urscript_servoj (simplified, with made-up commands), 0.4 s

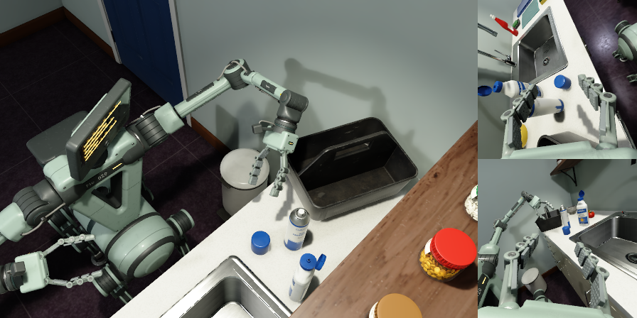R joints -3 77 42 131 140 -49 4, 400 -173 191, 41 91 -10, 77 -40 -49, 76. L joints 145 67 -118 86 -34 80 -82, 540 282 182, 29 -71 -64, -89 5 -45, 84. Torso joints 223. Camera 924 -178 1129, -43 40 -81, 68 73 0
right: servoj([-0.0592, 1.3468, 0.7380, 2.2929, 2.4394, -0.8468, 0.0759])
right: rq_move(88)
left: servoj([2.5351, 1.1725, -2.0642, 1.4983, -0.5987, 1.3941, -1.4249])
left: rq_move(70)
set_torso([0.223])

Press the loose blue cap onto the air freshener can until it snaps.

right: servoj([0.1729, 1.2509, 0.3341, 2.2985, 2.5788, -0.6630, -0.3018])
left: servoj([2.5506, 1.2882, -2.0907, 1.5942, -0.6351, 1.2150, -1.2069])
